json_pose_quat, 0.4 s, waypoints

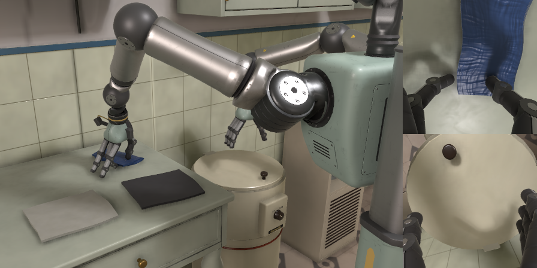R 624 20 851, 0 0 -100, 0 100 0, 126, tips 0 -75 145, 23 74 147, 0 74 147, -23 74 147. L 560 508 872, 21 -4 -98, 55 -82 15, 41, tips 0 31 145, 23 -97 134, 0 -29 146, -23 -103 129. Camera -634 701 1393, 87 -34 -34, -37 -93 0
{"right": {"position": [0.624, 0.020, 0.851], "rotation": [0.001, 0.001, -1.000, 0.001], "gripper": 0.126, "thumb": [0.000, -0.075, 0.145], "index": [0.023, 0.074, 0.147], "middle": [0.000, 0.074, 0.147], "ring": [-0.023, 0.074, 0.147]}, "left": {"position": [0.560, 0.508, 0.872], "rotation": [0.049, 0.950, 0.293, 0.094], "gripper": 0.041, "thumb": [0.000, 0.031, 0.145], "index": [0.023, -0.097, 0.134], "middle": [0.000, -0.029, 0.146], "ring": [-0.023, -0.103, 0.129]}}

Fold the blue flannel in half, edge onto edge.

{"left": {"position": [0.560, 0.507, 0.871], "gripper": 0.042, "thumb": [0.000, 0.030, 0.145], "index": [0.023, -0.101, 0.131], "middle": [0.000, -0.028, 0.146]}}
